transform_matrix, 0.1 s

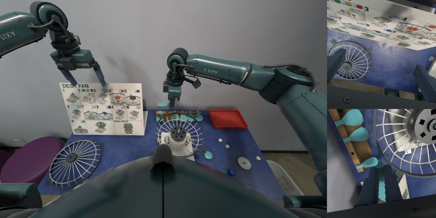R 476 -41 1019, 2 4 -100, -100 5 -1, 11. L 490 309 1126, -1 1 -100, -1 -100 -1, 110. Base. Head 0 48. Camera 108 0 1388, 67 0 -74, 0 -100 0
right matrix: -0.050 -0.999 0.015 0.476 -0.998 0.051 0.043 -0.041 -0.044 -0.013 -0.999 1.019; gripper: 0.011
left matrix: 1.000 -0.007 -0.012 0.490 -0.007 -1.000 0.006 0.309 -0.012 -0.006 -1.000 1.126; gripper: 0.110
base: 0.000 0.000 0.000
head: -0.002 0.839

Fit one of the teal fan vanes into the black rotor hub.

right matrix: -0.460 -0.888 0.027 0.442 -0.886 0.461 0.052 -0.047 -0.058 0.000 -0.998 1.024; gripper: 0.000
